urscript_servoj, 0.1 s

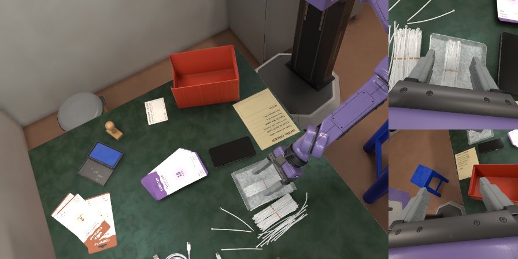R joints 127 53 78 115 127 62 -35, 416 -22 380, 2 77 -64, 95 -21 -22, 94. L joints 94 67 57 76 118 19 -33, 654 461 42, 71 -19 -68, -26 -97 0, 66. Torso joints 678. Camera 937 733 1068, -19 -47 -86, -80 59 -14
servoj([2.2212, 0.9259, 1.3607, 2.0089, 2.2175, 1.0827, -0.6030]) # right
rq_move(0) # right
servoj([1.6440, 1.1658, 0.9901, 1.3232, 2.0574, 0.3374, -0.5757]) # left
rq_move(76) # left
set_torso([0.678])

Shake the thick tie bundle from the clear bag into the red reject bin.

servoj([1.6375, 1.1574, 0.9827, 1.3180, 2.0531, 0.3238, -0.5592]) # left
